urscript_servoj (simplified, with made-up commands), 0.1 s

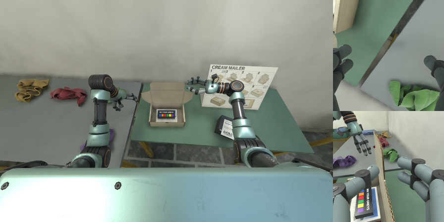R joints 23 17 76 100 -83 10, 585 -136 248, 22 97 -9, 98 -22 0, 25, tips 0 -22 145, 12 20 146, -12 21 147. L joints 18 9 106 20 -112 -58, 522 243 143, 18 -16 -97, -40 89 -22, 104, tips 0 61 146, 12 -60 147, -12 -60 146. Torso joints 766. Base. Head 0 58. Camera 124 0 713, 53 0 -85, 0 -100 0
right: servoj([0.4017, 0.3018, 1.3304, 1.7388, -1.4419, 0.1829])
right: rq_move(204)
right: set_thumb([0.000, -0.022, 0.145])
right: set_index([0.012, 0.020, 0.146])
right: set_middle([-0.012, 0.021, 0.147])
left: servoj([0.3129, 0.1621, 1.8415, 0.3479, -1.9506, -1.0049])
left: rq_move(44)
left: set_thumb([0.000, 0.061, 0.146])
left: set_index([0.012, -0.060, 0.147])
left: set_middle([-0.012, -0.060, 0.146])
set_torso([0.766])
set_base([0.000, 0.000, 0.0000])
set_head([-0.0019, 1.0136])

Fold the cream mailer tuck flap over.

right: servoj([0.4014, 0.3028, 1.3312, 1.7400, -1.4423, 0.1830])
right: rq_move(202)
right: set_thumb([0.000, -0.023, 0.145])
right: set_index([0.012, 0.021, 0.146])
left: servoj([0.3796, 0.2364, 1.7543, 0.5600, -1.9392, -0.7595])
left: rq_move(78)
left: set_thumb([0.000, 0.055, 0.146])
left: set_index([0.012, -0.048, 0.147])
left: set_middle([-0.012, -0.047, 0.146])
set_base([0.000, 0.000, 0.0002])
